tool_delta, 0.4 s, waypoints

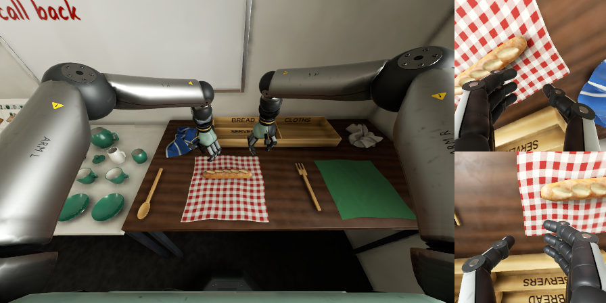R 151 493 494, -1 100 -1, -100 -1 -1, 44, tips 0 -33 145, 23 29 146, 0 29 146, -23 29 146. L -93 522 491, 0 100 0, -80 0 60, 40, tips 0 29 145, 23 -29 146, 0 -28 146, -23 -29 147. Base. Head 0 46. Camera 615, 0 72 69, 100 0 0

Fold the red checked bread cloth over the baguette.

R480507522501499501497t500503500i500500501m500500501r500500501 L495532500500500465503t500502500i500500501m500499501r500499501 B500500500
